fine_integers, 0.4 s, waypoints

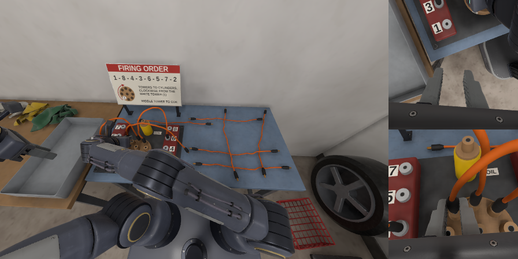R 400 367 138, 71 0 -71, 0 -100 0, 16. L 217 499 312, 18 -9 -98, -43 -90 0, 28. Base. Head 3 53. Camera 45 7 700, 60 3 -80, 5 -100 0
40010,36681,13762,-29011,68,-11975,1631,21704,49939,31182,30068,-6818,3093,2811,0,0,0,487,9208

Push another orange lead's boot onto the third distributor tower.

39953,36586,12098,-28988,-17,-12028,0,21716,49944,31177,30071,-6819,3083,2811,5,1,0,479,9202
